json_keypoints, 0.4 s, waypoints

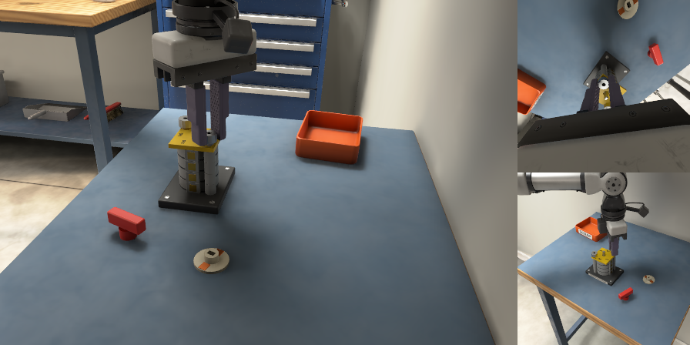R 696 -297 101, 0 0 -100, -90 -44 0, 18. Camera 627 -784 322, 23 84 -49, 97 -25 3
{"arm": {"points": [695.1, -296.9, 221.0, 712.5, -288.7, 101.0, 678.6, -305.1, 100.9]}}

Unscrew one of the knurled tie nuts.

{"arm": {"points": [694.2, -296.5, 219.8, 697.3, -287.1, 99.8, 693.8, -306.8, 99.8]}}
